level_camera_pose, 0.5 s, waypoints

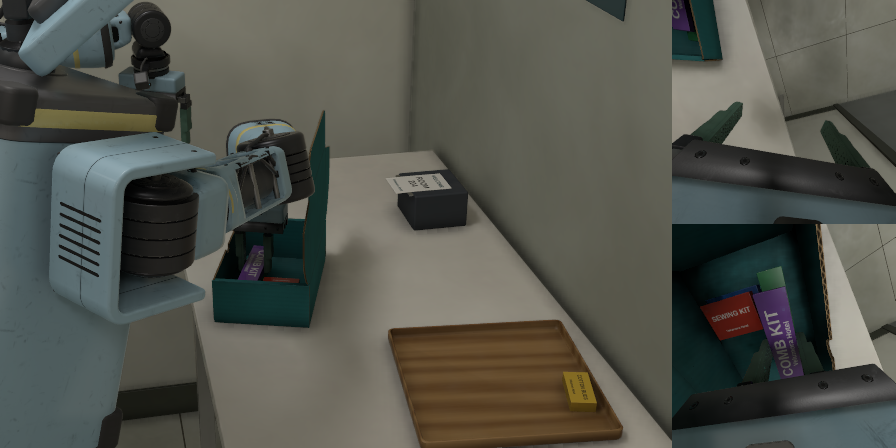R -135 890 1671, 0 100 0, -99 0 15, 34. L -330 727 1869, -1 100 0, -96 -1 27, 110. Base. Camera 937, 0 44 90, 100 -1 0
R466723668500600500401500515034 L418682717499600500404499527110 B500500500

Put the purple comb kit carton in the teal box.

R466726667500600499401500515032 L418682717499600500404500527110
